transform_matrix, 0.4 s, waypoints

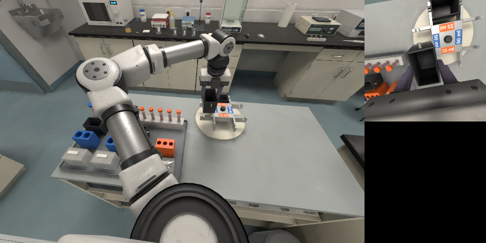R 744 -64 211, 7 1 -100, 9 -100 0, 56. Base. Head 6 50. Camera 247 8 613, 64 7 -77, 11 -99 0
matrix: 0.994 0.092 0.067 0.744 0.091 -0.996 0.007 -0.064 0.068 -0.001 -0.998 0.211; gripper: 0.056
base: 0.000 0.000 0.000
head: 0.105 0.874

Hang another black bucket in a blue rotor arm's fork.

matrix: 0.994 0.053 0.092 0.777 0.053 -0.999 0.002 -0.209 0.092 0.003 -0.996 0.210; gripper: 0.046
